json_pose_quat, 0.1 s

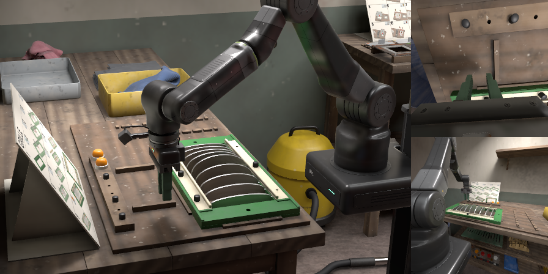R 653 162 935, -1 -1 -100, 0 -100 1, 27. Base. Camera 968 1551 1625, -26 -89 -36, -96 28 0
{"arm": {"position": [0.653, 0.162, 0.935], "rotation": [0.003, 1.000, 0.002, -0.003], "gripper": 0.027}, "base": [0.000, 0.000, 0.000]}

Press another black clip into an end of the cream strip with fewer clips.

{"arm": {"position": [0.700, 0.170, 0.934], "rotation": [0.003, 1.000, 0.002, -0.001]}}
